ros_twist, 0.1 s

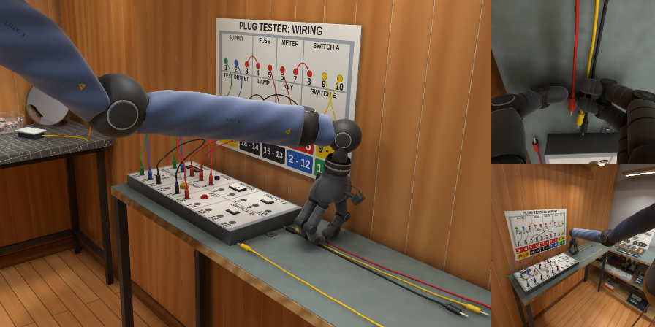R 961 -259 5, -8 13 -99, -98 -16 6, 13, tips 0 -19 159, 15 17 159, -15 17 160. Base. Camera 244 -1148 546, 47 83 -30, 87 -49 1

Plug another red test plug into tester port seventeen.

twist: {linear: {x: 0.000, y: 0.000, z: 0.000}, angular: {x: 0.00, y: 0.00, z: 0.00}}
gripper: {position: 0.014}
thumb: {thumb_x: 0.000, thumb_y: 0.000, thumb_z: 0.000}
index: {index_x: 0.000, index_y: -0.002, index_z: 0.009}
middle: {middle_x: 0.000, middle_y: 0.000, middle_z: 0.000}
cmd_vel: {linear: {x: 0.000, y: 0.000}, angular: {z: 0.00}}
